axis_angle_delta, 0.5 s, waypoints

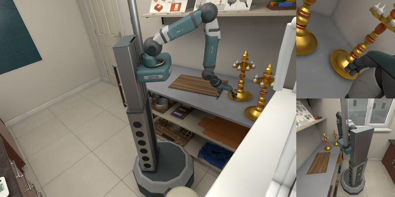R 504 49 136, 5 10 -99, 100 -6 4, 91, tips 15 -6 125, 21 100 126, 4 100 125. Base. Camera 244 -1036 865, -21 82 -53, 98 15 -15

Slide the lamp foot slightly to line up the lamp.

position: -2.2 0.4 4.0; rotation: -0.13 0.13 0.98 0.7; gripper: 9.1; thumb: 0.0 0.0 0.0; index: 0.0 0.0 0.0; middle: 0.0 -0.1 0.0
base: 0.0 0.0 0.0
